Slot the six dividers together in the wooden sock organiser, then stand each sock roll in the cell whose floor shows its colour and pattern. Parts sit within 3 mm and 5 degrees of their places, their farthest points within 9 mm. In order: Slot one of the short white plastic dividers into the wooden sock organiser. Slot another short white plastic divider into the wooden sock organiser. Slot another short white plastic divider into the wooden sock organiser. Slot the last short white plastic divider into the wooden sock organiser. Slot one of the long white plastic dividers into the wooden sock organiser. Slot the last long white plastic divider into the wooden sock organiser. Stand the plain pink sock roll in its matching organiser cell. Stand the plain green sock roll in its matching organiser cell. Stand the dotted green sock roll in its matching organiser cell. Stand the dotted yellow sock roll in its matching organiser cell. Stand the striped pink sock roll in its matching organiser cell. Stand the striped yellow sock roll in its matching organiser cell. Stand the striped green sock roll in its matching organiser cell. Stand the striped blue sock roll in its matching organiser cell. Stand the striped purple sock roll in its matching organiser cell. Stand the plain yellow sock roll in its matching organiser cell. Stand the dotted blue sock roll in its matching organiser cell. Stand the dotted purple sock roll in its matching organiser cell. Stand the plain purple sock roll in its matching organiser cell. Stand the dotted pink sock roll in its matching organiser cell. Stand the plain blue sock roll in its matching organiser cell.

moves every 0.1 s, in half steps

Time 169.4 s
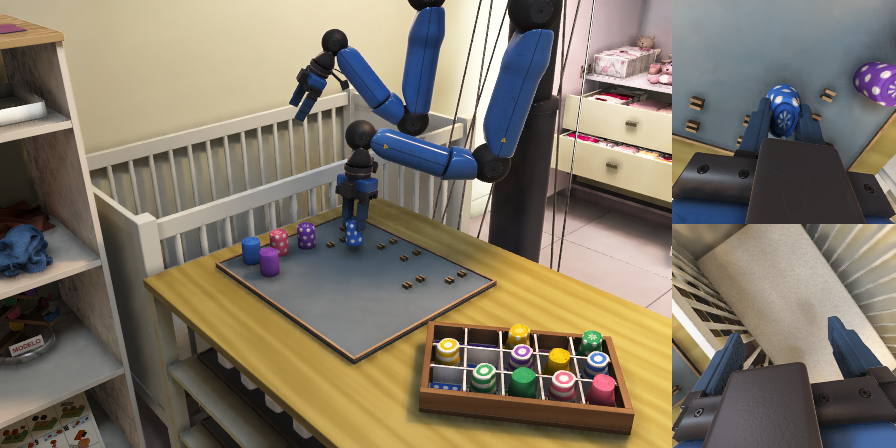C525 R466636723448585503480484597094e552643718 L505679616491599488421500562031e588642621

L514428451
L520442427500500500500
L523460411
L526476402499500501500
L528490399
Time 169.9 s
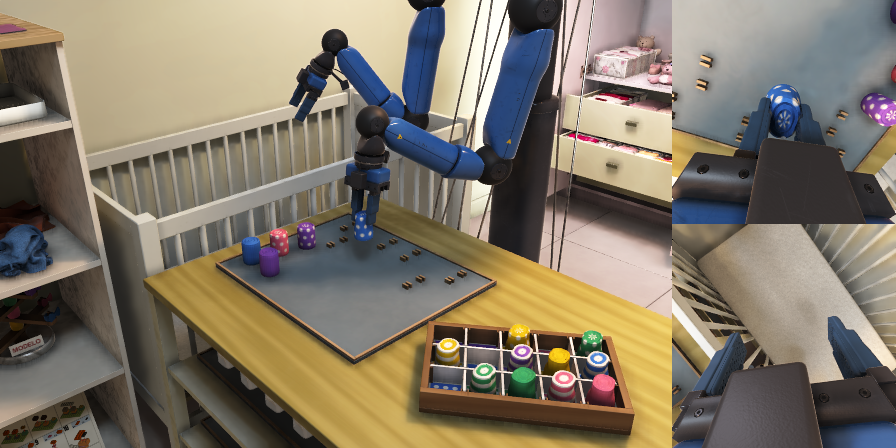C525 R466636723448585503480484597094e552643718 L511667593490599488422499562031e588642617

L528498399499500499500
L527500398
L527500398
L527502398
L527502398
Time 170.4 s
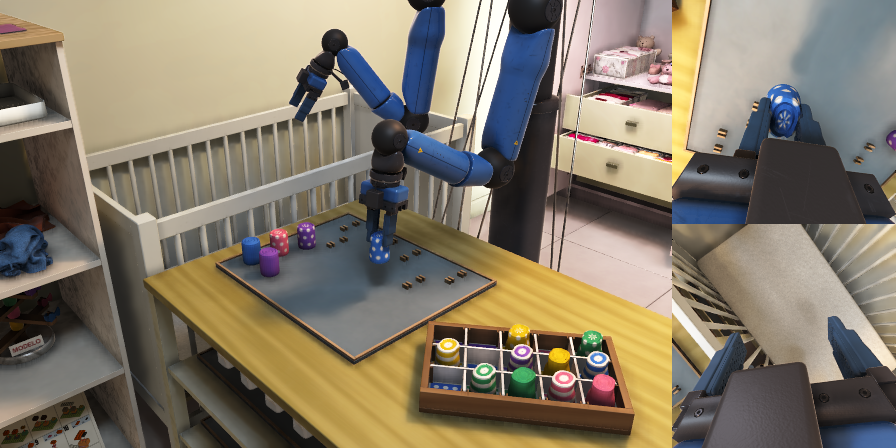C525 R466636723448585503480484597094e552643718 L519667565490599488422500562031e588641610

L527500398
L527498398
L527500398
L525500399
L525500399
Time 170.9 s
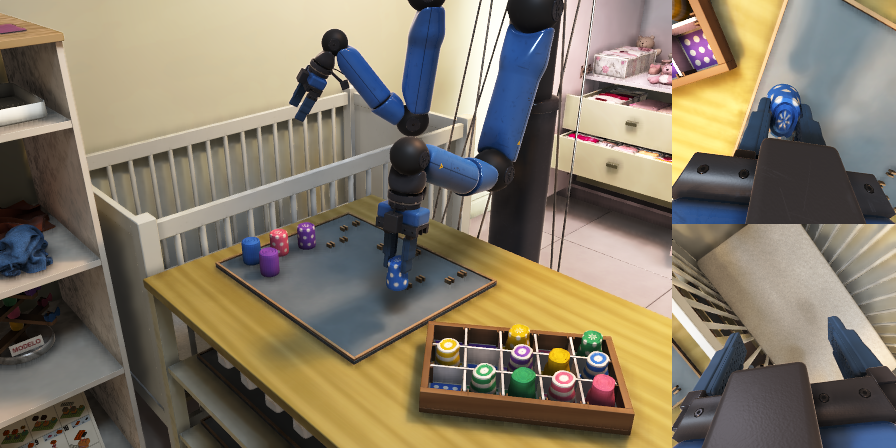C525 R466636723448585503480484597094e552643718 L526667537490599488422500562031e584638599

L527500398
L528498399
L527498401
L525498399
L527498398
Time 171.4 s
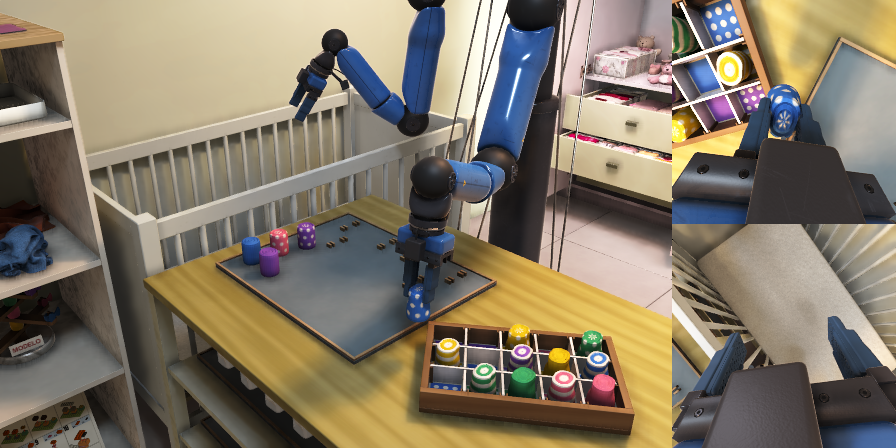C525 R466636723448585503480484597094e552643718 L534667508490599488422500562031e581631582

L527500398
L525500399
L526500402
L525504409
L518520435
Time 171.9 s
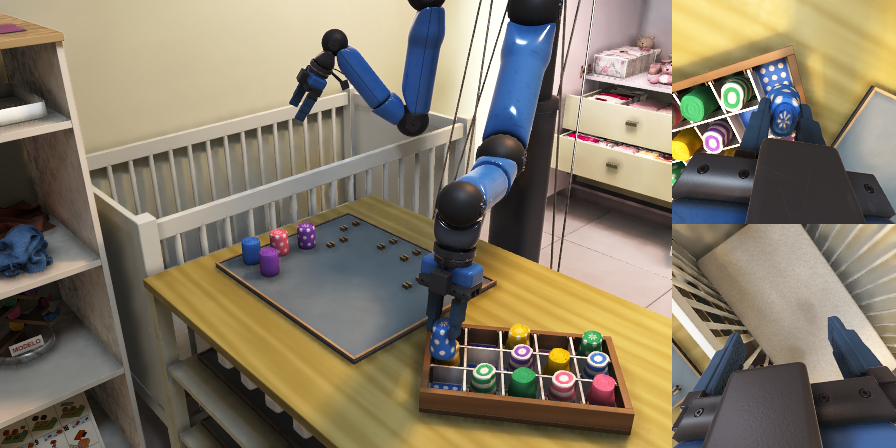C525 R466636723448585503480484597094e552643718 L541668482490599488422500562031e579617563

L509536463
L501538484
L498528496
L499516501
hold
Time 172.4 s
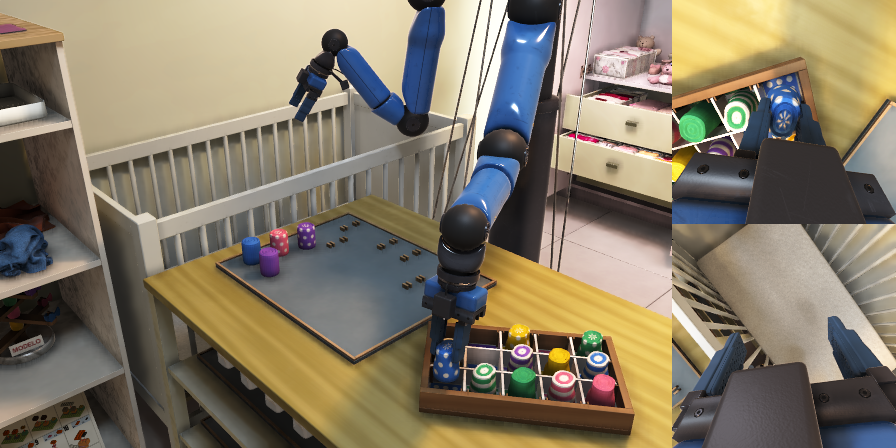C525 R465636723448585503480484597094e552643718 L541676478490599488422500562031e579613559

hold
hold
hold
L500514500
L501528501
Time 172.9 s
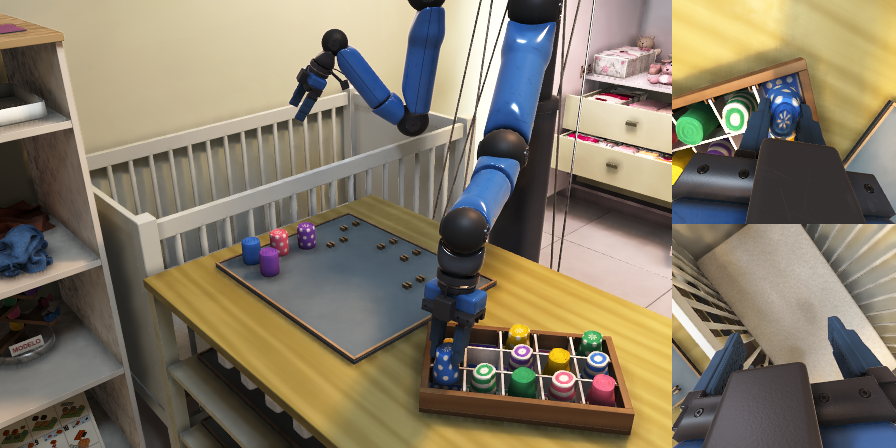C525 R466636723448585503480484597094e552643718 L541678478490599488422500562031e579613559

L501536501
L500540500
L500530500
L500518500500500500513
L500510500
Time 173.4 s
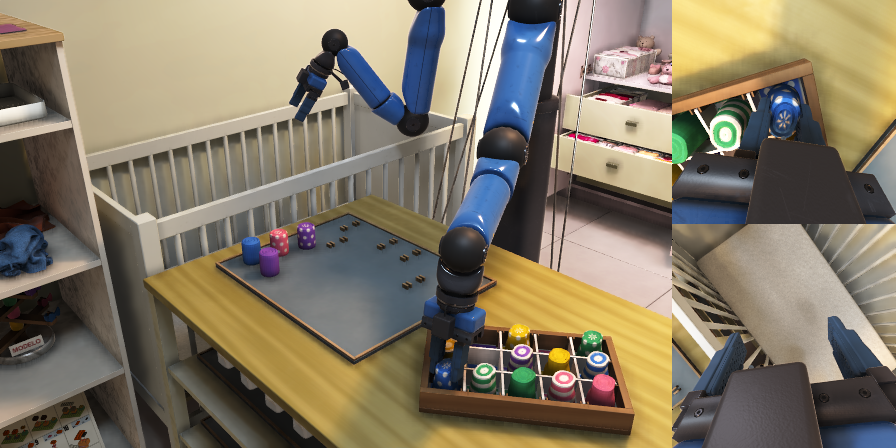C525 R466636723448585503480484597094e552643718 L541687479490599488422500562031e578612557

hold
L500500500
hold
hold
hold
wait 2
